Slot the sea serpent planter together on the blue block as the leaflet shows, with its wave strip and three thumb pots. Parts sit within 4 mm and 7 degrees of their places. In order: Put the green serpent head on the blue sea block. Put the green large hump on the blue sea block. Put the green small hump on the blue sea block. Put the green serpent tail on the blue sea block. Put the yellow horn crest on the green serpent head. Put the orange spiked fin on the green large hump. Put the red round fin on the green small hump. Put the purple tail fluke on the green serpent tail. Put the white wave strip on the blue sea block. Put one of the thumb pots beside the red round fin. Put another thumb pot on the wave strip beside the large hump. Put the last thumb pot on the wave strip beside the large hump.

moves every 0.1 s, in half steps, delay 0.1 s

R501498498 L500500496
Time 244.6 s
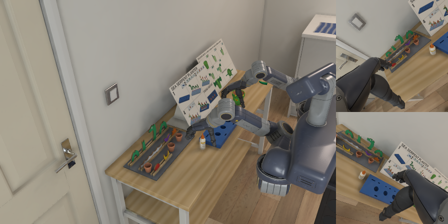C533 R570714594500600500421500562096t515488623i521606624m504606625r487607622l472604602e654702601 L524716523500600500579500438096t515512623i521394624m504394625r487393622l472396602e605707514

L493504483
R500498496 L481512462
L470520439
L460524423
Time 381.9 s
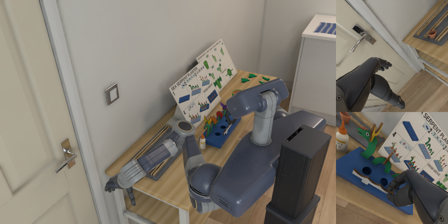C533 R576766623497600503416496554001t515538624i524554625m507554626r490543556l478541551e645733548 L441735465500600500568500427096t515512623i521394624m504394625r487393622l472396602e501692502

R499510497
R501506498
R501504498
R501502498
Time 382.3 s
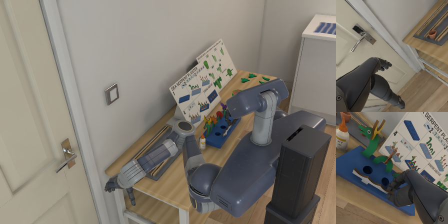C533 R576768623497600504416495554001t515538624i524554625m507554626r490543556l478541551e644734547 L441735465500600500568500427096t515512623i521394624m504394625r487393622l472396602e501692502

hold
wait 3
R499498497
hold
hold
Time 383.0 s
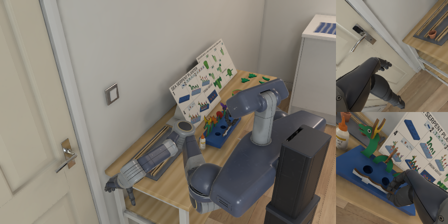C533 R576769623497600504416495554001t515538624i524554625m507554626r490543556l478541551e644734547 L441735465500600500568500427096t515512623i521394624m504394625r487393622l472396602e501692502

R498504495
R498510495502500501500
R499512497
R499512497
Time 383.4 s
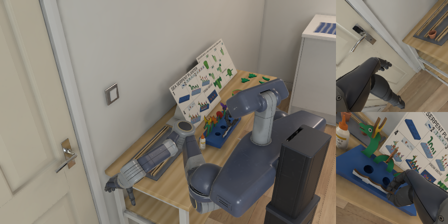C533 R575770623496600504416495554001t515538624i524554625m507554626r490543556l478541551e644736546 L441735465500600500568500427096t515512623i521394624m504394625r487393622l472396602e501692502

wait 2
Rt501510496i499495498m499494497
Rt500503499i500498499m500498499
Rt500499500i500501500m500501500
Rt500498500i500502500m500502500
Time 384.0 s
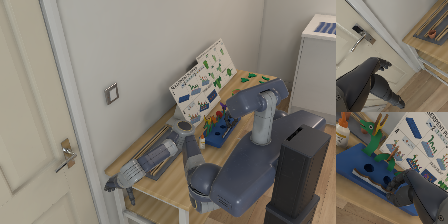C533 R575772623496600504416495554004t514536624i524555625m507555626r490543556l478541551e644736546 L441735465500600500568500427096t515512623i521394624m504394625r487393622l472396602e501692502

Rt500497500i500504500m500504500
R501498498t500496500i500505500m500504500
Rt501493500i500508500m500509500r500498503l500500503
Rt501496500r500499503l500499503
Rt501497500m500504499r500498506l501498506
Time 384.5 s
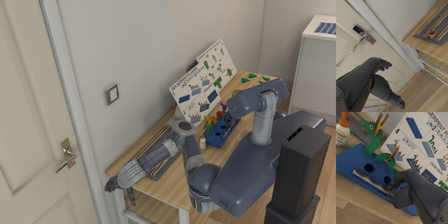C533 R575772623496600504416495554016t515531624i524561625m507562626r490542557l478541552e644736546 L441735465500600500568500427096t515512623i521394624m504394625r487393622l472396602e501692502

Rr500499503l500499503
hold
Rr500498503l500500502
hold
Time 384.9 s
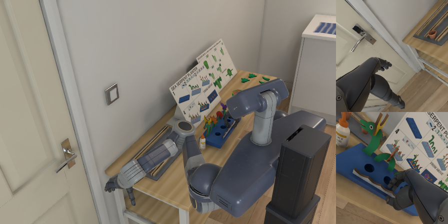C533 R575772623496600504416495554020t515529624i524564625m507564625r490541562l478540556e644736546 L441735465500600500568500427096t515512623i521394624m504394625r487393622l472396602e501692502

Rr500499503
Rr500500502l501500502
hold
Rr500501501
R499494497r500501501
R499474497
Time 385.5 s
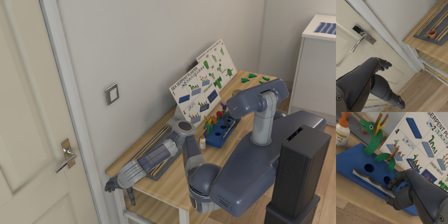C533 R575772623496600504416495554020t515529624i524564625m507564625r490540566l479540559e644736546 L441735465500600500568500427096t515512623i521394624m504394625r487393622l472396602e501692502

R499452497t500495500i500505500m500505500
R502434496t500487500i500514500m500514500e508464515
R500422496t500484500i500516500m500516500e509456518
R498408495e507450521
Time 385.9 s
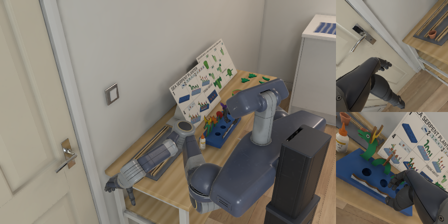C533 R576760623497600504416495554036t515522624i524573625m507573625r490540566l479540559e646729549 L441735465500600500568500427096t515512623i521394624m504394625r487393622l472396602e501692502

R492402485e506450521
R476420457497500501500e506464510
R461448430494500504500e506482501
R453476413492500503500e508498493
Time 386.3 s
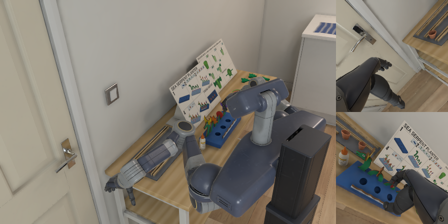C533 R572742616496600503416495554053t515513624i524581625m507581625r490540566l479540559e647721551 L441735465500600500568500427096t515512623i521394624m504394625r487393622l472396602e501692502

R450492407492500503500e506504492
R448498406491498505500e503506495
R446500405491498505500e498508499
R448500406491500505500e494506504
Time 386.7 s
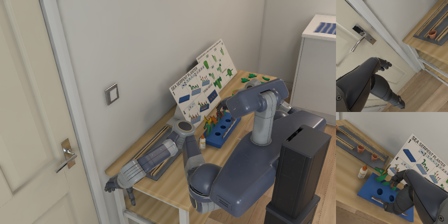C533 R561741596493600497416496554053t515512624i524581625m507581625r490540566l479540559e648722550 L441735465500600500568500427096t515512623i521394624m504394625r487393622l472396602e501692502

R447498408491500505500e491502509
R445498407491498505500e483500516
R442498409491498505500e472498526
R428498423491500505500e457492543
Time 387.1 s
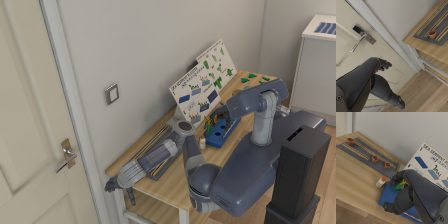C533 R549741575490599491416497554053t515512624i524581625m507581625r490540566l479540559e645723553 L441735465500600500568500427096t515512623i521394624m504394625r487393622l472396602e501692502

R415500437492500503500e438486559
R405500454492498503500e419482565
R399498466494498504500e408484562
R396498472494500504500e402486555
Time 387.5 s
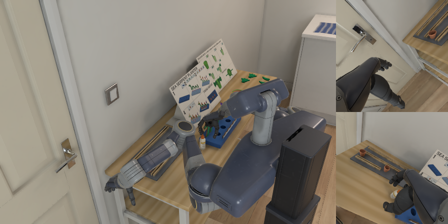C533 R529741563488598485416498554053t515512624i524581625m507581625r490540566l479540559e628719566 L440735465500600500568500427096t515512623i521394624m504394625r487393622l472396602e501692502

R396500472494500504500e394486544
R396498472496500505500e398488535
R398498473496500505500
R398500473494500504500
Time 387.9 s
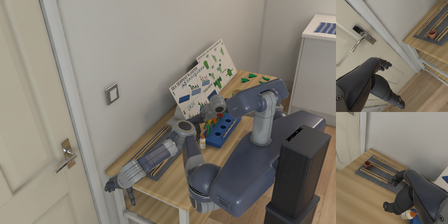C533 R506741557486597480416499554053t515512624i524581625m507581625r490540566l479540559e605716574 L440735465500600500568500427096t515512623i521394624m504394625r487393622l472396602e501692502

R397500474494500504500
R397498474496500505500e398486499
R398498473496500505500e403484493
R400498473496500505500
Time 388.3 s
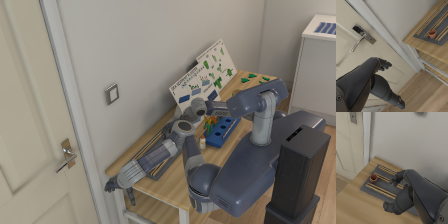C533 R483741551484596476415500553053t515512624i524581625m507581625r490540566l479540559e582713574 L440735465500600500568500427096t515512623i521394624m504394625r487393622l472396602e501692502

R400504476496500505500
R409526478496500505500
R425552481496500503500e442520474
R458574491e469530481
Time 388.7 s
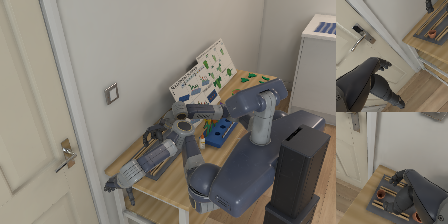C533 R461745545483594471415501553053t515512624i524581625m507581625r490540566l479540559e565715568 L440735465500600500568500427096t515512623i521394624m504394625r487393622l472396602e501692502

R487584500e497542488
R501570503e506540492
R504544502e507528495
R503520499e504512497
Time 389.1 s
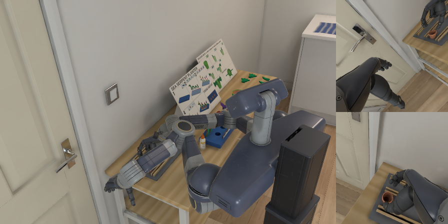C533 R458760544482594471415500553053t515512624i524581625m507581625r490540566l479540559e565723566 L440735465500600500568500427096t515512623i521394624m504394625r487393622l472396602e501692502

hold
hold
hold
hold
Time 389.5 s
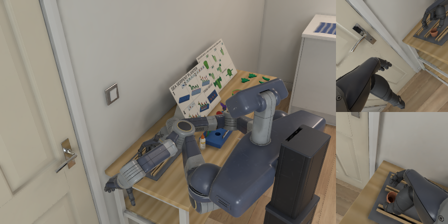C533 R458762544482594471415500553053t515512624i524581625m507581625r490540566l479540559e565723566 L440735465500600500568500427096t515512623i521394624m504394625r487393622l472396602e501692502

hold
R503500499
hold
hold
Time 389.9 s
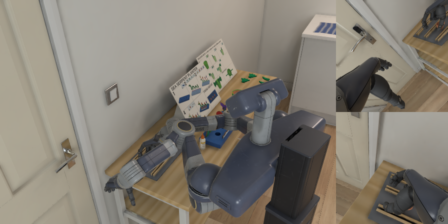C533 R458762544482594471415500553053t515512624i524581625m507581625r490540566l479540559e565723566 L440735465500600500568500427096t515512623i521394624m504394625r487393622l472396602e501692502

hold
R508480511
R516464528
R532466553
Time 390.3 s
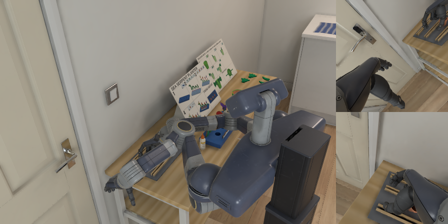C533 R459760546482594471415500553053t515512624i524581625m507581625r490540566l479540559e567721568 L440735465500600500568500427096t515512623i521394624m504394625r487393622l472396602e501692502

R542480574e549496519
R544502579e550504516
R539520570e545514508
R527528544e532516502
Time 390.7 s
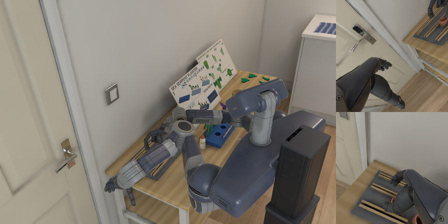C533 R467758562482594471415500553053t515512624i524581625m507581625r490540566l479540559e577722571 L440735465500600500568500427096t515512623i521394624m504394625r487393622l472396602e501692502

R515526520
R505514507
hold
R501498498
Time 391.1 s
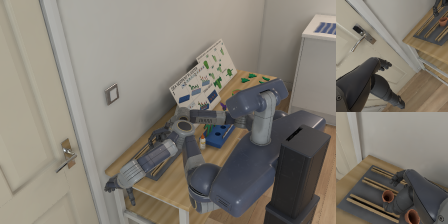C533 R470762567482594471415500553053t515512624i524581625m507581625r490540566l479540559e580724571 L440735465500600500568500427096t515512623i521394624m504394625r487393622l472396602e501692502

hold
R502502496
R504518497
R504536497
R502538496
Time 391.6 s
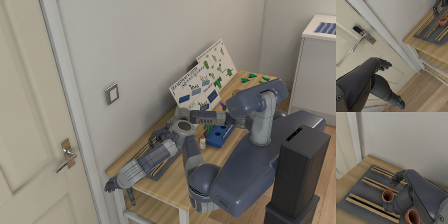C533 R470765567482594471415500553053t515512624i524581625m507581625r490540566l479540559e580727570 L440735465500600500568500427096t515512623i521394624m504394625r487393622l472396602e501692502

R501530498
R501516498
R501504498
hold
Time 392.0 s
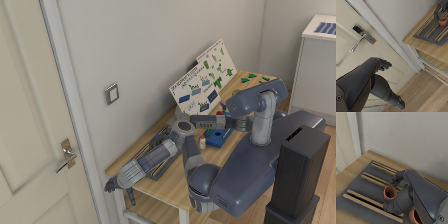C533 R470771566482594471415500553053t515512624i524581625m507581625r490540566l479540559e580729569 L440735465500600500568500427096t515512623i521394624m504394625r487393622l472396602e501692502

Rt500505500i500496500m499496500
Rt500506500i500495500
Ri500495500m500496500
Rt500504500i500495500m500496500
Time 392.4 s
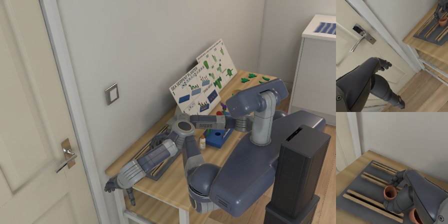C533 R470771566482594471415500553044t515517624i524576625m506577625r490540566l479540559e580729569 L440735465500600500568500427096t515512623i521394624m504394625r487393622l472396602e501692502

Rt500503500i500495500m500496500
Rt500503500i500495500m500496500
Rt500503500i500495500m500496500
Rt500503500i500495500m500496500
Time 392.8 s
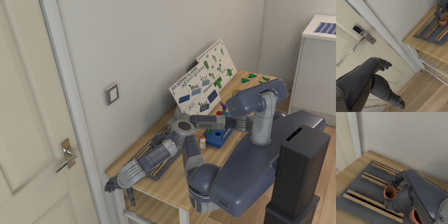C533 R470771566482594471415500553036t515520624i524571625m506572625r490540566l479540559e580729569 L440735465500600500568500427096t515512623i521394624m504394625r487393622l472396602e501692502

Rt500499500i499500500m500496500
Ri499499500m500501500
Rt500506499i499497499m500499499r500500499
Rt501513498i500493499m500497499r500500497l500500498
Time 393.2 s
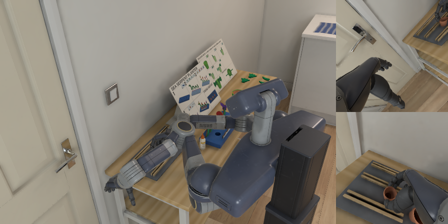C533 R470771566482594471415500553036t515519624i523570626m506571625r490540566l479540559e580729569 L440735465500600500568500427096t515512623i521394624m504394625r487393622l472396602e501692502

Rt501516497i499492498m500494498
Ri499492498m500493498r500500497l501500497
Ri499491498r500500497
Rl501501498
Rr500500497l500500498
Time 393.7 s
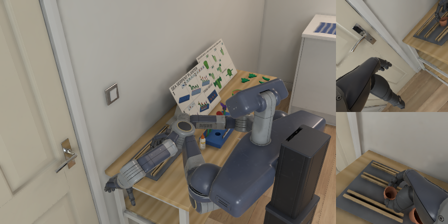C533 R470771566482594471415500553033t515522624i524569625m506570624r490540562l479540556e580729569 L440735465500600500568500427096t515512623i521394624m504394625r487393622l472396602e501692502

R501496498l500500498
R501480498r500500497l500500498
R501462498
R501460498r500501498l500501498e498478508
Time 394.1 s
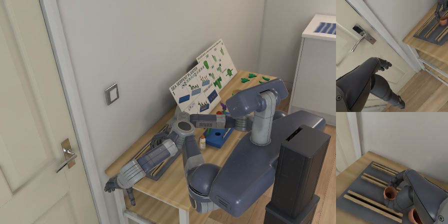C533 R470767567482594471415500553033t515522624i524569625m506570624r490540559l479540553e580727570 L440735465500600500568500427096t515512623i521394624m504394625r487393622l472396602e501692502

R502468496e497480507
R501482498
Rt502515497r499501499l500501499
hold
